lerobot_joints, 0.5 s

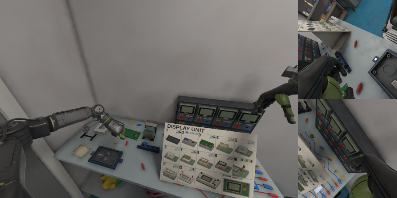R joints 106 34 -77 42 87 -98 -15, 597 -334 370, -30 -14 -94, 86 39 -33, 96, tips 15 -12 123, 21 106 124, 4 106 125, -13 107 122, -28 104 102. L joints 85 70 -99 84 127 -63 -99, 472 360 108, 23 1 -97, 8 100 4, 16, tips 17 -25 107, 17 -68 108, 6 -43 74, -10 -40 66, -21 -39 59. Torso joints 430. Base. Head 19 28. Camera 109 30 628, 83 29 -47, 33 -94 0
{"right_j1.pos": 106.1, "right_j2.pos": 33.6, "right_j3.pos": -76.5, "right_j4.pos": 41.6, "right_j5.pos": 87.1, "right_j6.pos": -98.0, "right_j7.pos": -15.5, "right_grip.pos": 100, "right_thumb_x.pos": 15.0, "right_thumb_y.pos": -12.0, "right_thumb_z.pos": 123.1, "right_index_x.pos": 21.1, "right_index_y.pos": 105.6, "right_index_z.pos": 124.2, "right_middle_x.pos": 4.0, "right_middle_y.pos": 106.3, "right_middle_z.pos": 125.3, "right_ring_x.pos": -12.5, "right_ring_y.pos": 106.7, "right_ring_z.pos": 121.6, "right_little_x.pos": -28.1, "right_little_y.pos": 104.4, "right_little_z.pos": 102.2, "left_j1.pos": 85.2, "left_j2.pos": 70.0, "left_j3.pos": -98.9, "left_j4.pos": 84.2, "left_j5.pos": 126.7, "left_j6.pos": -62.8, "left_j7.pos": -98.7, "left_grip.pos": 16, "left_thumb_x.pos": 17.5, "left_thumb_y.pos": -25.2, "left_thumb_z.pos": 107.0, "left_index_x.pos": 17.0, "left_index_y.pos": -68.5, "left_index_z.pos": 108.1, "left_middle_x.pos": 6.2, "left_middle_y.pos": -43.4, "left_middle_z.pos": 74.1, "left_ring_x.pos": -10.2, "left_ring_y.pos": -40.5, "left_ring_z.pos": 65.6, "left_little_x.pos": -21.2, "left_little_y.pos": -39.0, "left_little_z.pos": 59.4, "t1.pos": 430.1, "forward.pos": 0.0, "left.pos": 0.0, "turn_left.pos": 0.0, "pan.pos": 19.5, "tilt.pos": 27.9}

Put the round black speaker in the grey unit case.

{"right_j1.pos": 106.1, "right_j2.pos": 33.6, "right_j3.pos": -76.5, "right_j4.pos": 41.6, "right_j5.pos": 87.1, "right_j6.pos": -98.0, "right_j7.pos": -15.5, "right_grip.pos": 100, "right_thumb_x.pos": 14.9, "right_thumb_y.pos": -12.0, "right_thumb_z.pos": 123.1, "right_index_x.pos": 21.1, "right_index_y.pos": 105.6, "right_index_z.pos": 124.2, "right_middle_x.pos": 3.9, "right_middle_y.pos": 106.3, "right_middle_z.pos": 125.3, "right_ring_x.pos": -12.6, "right_ring_y.pos": 106.7, "right_ring_z.pos": 121.6, "right_little_x.pos": -28.1, "right_little_y.pos": 104.3, "right_little_z.pos": 102.2, "left_j1.pos": 85.2, "left_j2.pos": 70.0, "left_j3.pos": -98.9, "left_j4.pos": 84.2, "left_j5.pos": 126.7, "left_j6.pos": -62.8, "left_j7.pos": -98.6, "left_grip.pos": 16, "left_thumb_x.pos": 17.4, "left_thumb_y.pos": -25.3, "left_thumb_z.pos": 107.0, "left_index_x.pos": 16.9, "left_index_y.pos": -68.5, "left_index_z.pos": 108.1, "left_middle_x.pos": 6.2, "left_middle_y.pos": -43.5, "left_middle_z.pos": 73.5, "left_ring_x.pos": -10.3, "left_ring_y.pos": -40.4, "left_ring_z.pos": 65.5, "left_little_x.pos": -21.7, "left_little_y.pos": -39.0, "left_little_z.pos": 59.4, "t1.pos": 430.2, "forward.pos": 7.6, "left.pos": 43.9, "turn_left.pos": -16.0, "pan.pos": 19.5, "tilt.pos": 27.9}
